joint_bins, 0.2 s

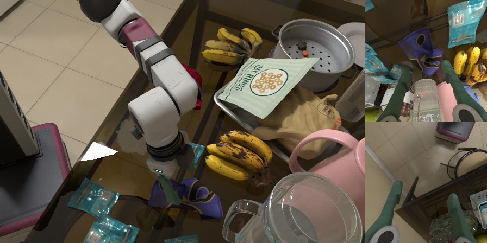R joints 52 6 60 11 -110 13, 562 -211 981, 0 0 -100, 0 100 0, 100. L joints 17 38 63 -154 67 -147, 470 442 834, 26 23 -94, -67 75 0, 68. Torso joints 854. Camera 693 277 1459, -48 30 -83, 40 91 10

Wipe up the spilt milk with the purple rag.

128 128 128 128 128 128 255 113 138 178 135 160 147 238 128
